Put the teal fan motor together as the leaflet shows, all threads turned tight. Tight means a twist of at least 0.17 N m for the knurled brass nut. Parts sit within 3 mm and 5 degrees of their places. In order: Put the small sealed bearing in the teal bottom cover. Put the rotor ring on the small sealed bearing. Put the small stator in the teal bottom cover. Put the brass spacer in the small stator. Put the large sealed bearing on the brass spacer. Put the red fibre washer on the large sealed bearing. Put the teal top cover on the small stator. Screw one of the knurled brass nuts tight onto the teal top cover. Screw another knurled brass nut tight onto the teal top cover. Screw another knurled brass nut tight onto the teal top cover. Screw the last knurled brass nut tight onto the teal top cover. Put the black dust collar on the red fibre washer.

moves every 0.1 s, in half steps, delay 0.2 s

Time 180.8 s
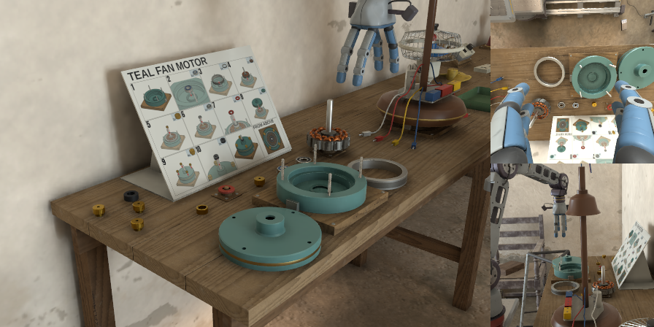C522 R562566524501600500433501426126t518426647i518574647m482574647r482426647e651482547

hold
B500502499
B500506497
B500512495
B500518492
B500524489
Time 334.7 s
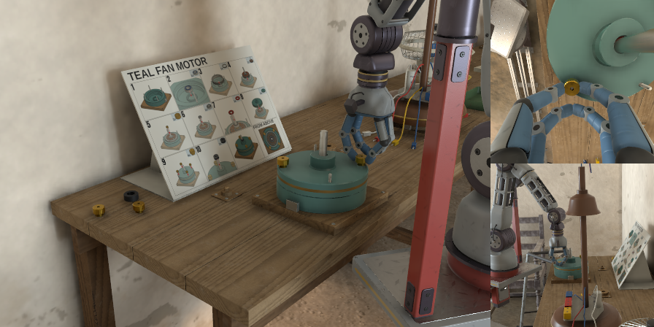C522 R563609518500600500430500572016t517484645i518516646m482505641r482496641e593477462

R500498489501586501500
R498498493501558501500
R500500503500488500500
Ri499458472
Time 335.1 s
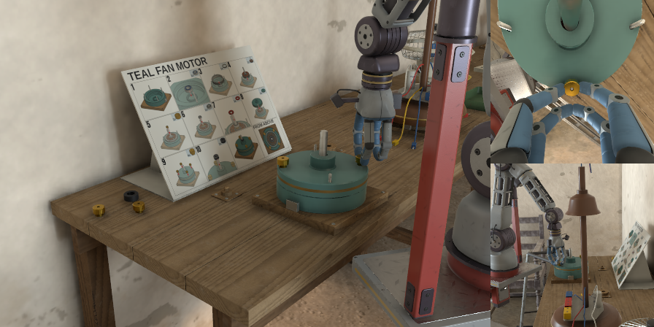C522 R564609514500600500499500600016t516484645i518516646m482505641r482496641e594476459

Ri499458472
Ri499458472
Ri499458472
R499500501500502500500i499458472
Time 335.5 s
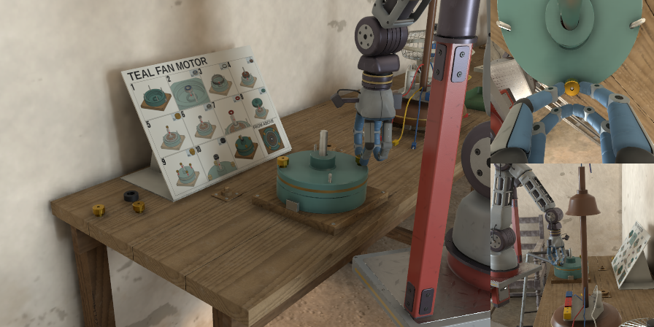C522 R564609515500600500494500600016t518484645i518516646m482505641r482496641e594476460

R499498499500514500500i498458472
R499496499500526500500i498458472
R497498497501530501500i498458472
R497498497501528501500i498458472
R497496500500518500500i498458472
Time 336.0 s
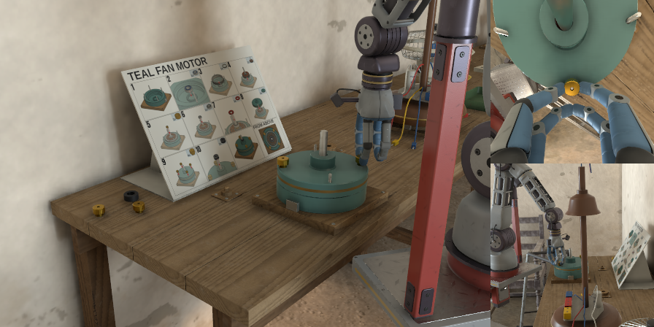C522 R564609514501600499504501600016t518484645i518516646m482505641r482496641e594476459

R499498501500508500500i498458472
Ri498458472
Ri498458472
R499498501501504501500i498458472
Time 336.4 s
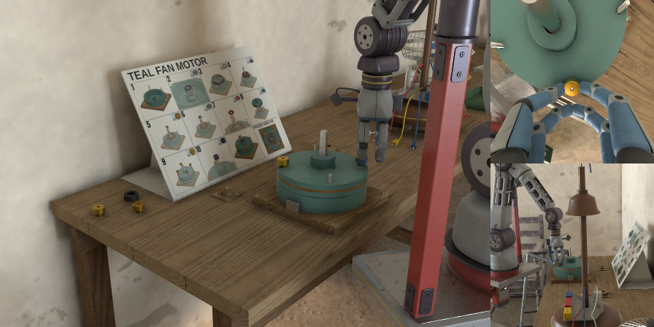C522 R564609514501600499517501598016t517484645i518516646m482505641r482496641e594476459

R497498500501514501500t502531482i498458472
R499496499500526500500t502531483i498458472
R497496497500532500500i497458472
R496498499501530501500i497458472
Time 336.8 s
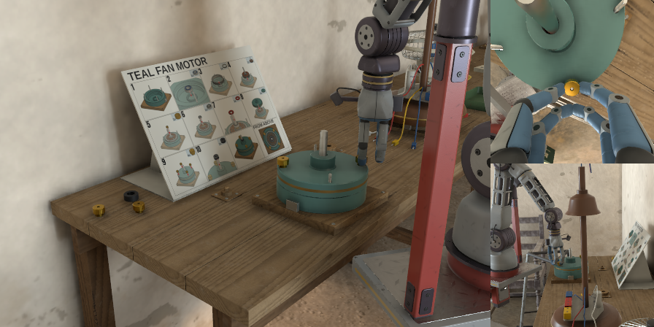C522 R564609513500600500522500598016t517484645i518516646m482505641r482496641e594476459

R497498500501520501500i497458472
Ri497458472
Ri497458472
Ri497458472
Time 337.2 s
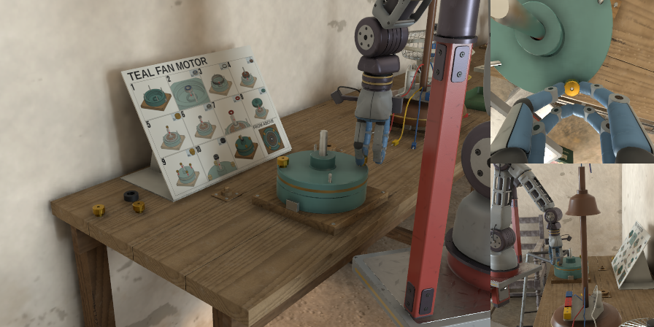C522 R563609513500600500540500592016t518484646i518516646m482505641r482496641e594476458

Rt501523489i498468483m500478487r500522487
R499496501t500507498i499490497m500493497r500507497
Rt500499500i500500501m500499500r500501500
R499496501i500501500m500500499r500500499
R499494501t500500499m500500499r500500499
R500480500t500500499i500500499m500500499r500500499
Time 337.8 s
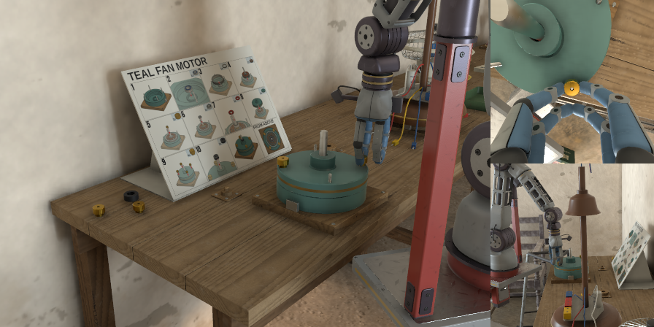C522 R563609513500600500540500592019t517482646i518517647m482506642r482494642e594476458

R497460500t500498499i500503499m500502500r500498500
R482428499500494500500t501494500i500507499m500510502r500489502
R460408498500486500500i500506501m500513504r500486504
R431408498500480500500t501497501i500504501m500513504r500487504
